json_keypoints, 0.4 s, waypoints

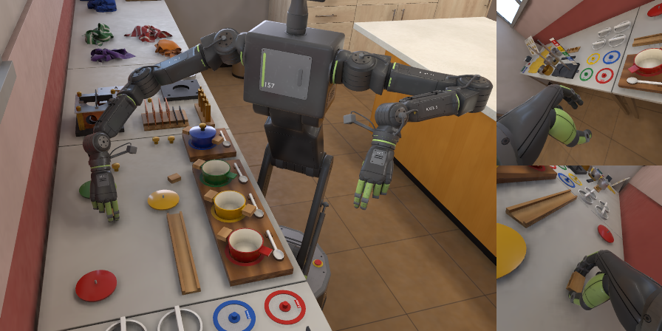R 525 -389 15, -1 0 -100, 75 66 -1, 34, tips 15 22 124, 23 71 125, 6 71 125, -9 40 63, -21 39 57. L 385 334 230, -1 0 -100, -100 1 1, 53, tips 15 -13 124, 24 -81 126, 6 -80 125, -10 -40 66, -22 -39 59. Base. Camera 1356 384 936, -77 -30 -56, -39 92 4
{"right": {"points": [526.2, -389.6, 134.8, 504.8, -407.2, 15.0, 545.6, -371.5, 14.7], "thumb": [15.1, 21.8, 124.3], "index": [23.5, 71.0, 125.3], "middle": [6.0, 71.0, 125.2], "ring": [-9.4, 39.6, 63.0], "little": [-21.0, 39.1, 57.1]}, "left": {"points": [385.8, 334.3, 350.4, 348.7, 334.5, 230.7, 421.3, 334.1, 230.2], "thumb": [14.9, -13.0, 124.5], "index": [23.8, -80.7, 125.7], "middle": [6.1, -80.5, 125.2], "ring": [-9.7, -40.1, 66.0], "little": [-21.6, -39.4, 59.4]}, "base": [0.0, 0.0, 0.000]}

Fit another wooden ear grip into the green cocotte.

{"right": {"points": [526.5, -389.6, 155.9, 510.6, -402.3, 36.0, 540.3, -376.3, 35.8], "thumb": [16.1, 36.8, 120.9], "index": [22.5, 61.9, 123.3], "middle": [6.5, 62.0, 122.2], "ring": [-9.4, 39.6, 59.1], "little": [-20.6, 39.1, 54.3]}, "left": {"points": [385.7, 334.3, 350.5, 348.6, 334.4, 230.7, 421.2, 334.0, 230.2], "thumb": [14.6, -12.8, 124.5], "index": [23.7, -81.4, 125.7], "little": [-21.2, -39.2, 58.9]}}
